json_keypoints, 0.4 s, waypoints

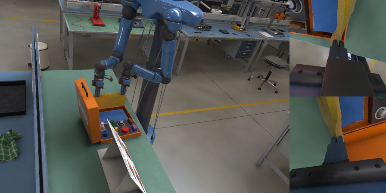R 505 51 982, 11 13 -99, 31 94 16, 2. L 319 113 983, 14 10 -99, -32 -94 -14, 2. Base. Camera 1311 1186 1978, -63 -54 -56, -73 66 18
{"right": {"points": [491.5, 35.7, 1100.6, 501.8, 40.1, 980.6, 508.8, 61.2, 984.1]}, "left": {"points": [301.8, 100.5, 1100.8, 314.9, 102.0, 981.0, 322.1, 123.1, 984.1]}, "base": [0.0, 0.0, 0.000]}

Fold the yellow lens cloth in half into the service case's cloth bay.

{"right": {"points": [510.1, 100.8, 1099.6, 520.7, 106.2, 979.7, 527.2, 126.2, 983.1]}, "left": {"points": [316.4, 154.7, 1098.4, 330.2, 158.1, 978.8, 336.3, 176.9, 981.7]}, "base": [-0.1, 0.2, 0.001]}
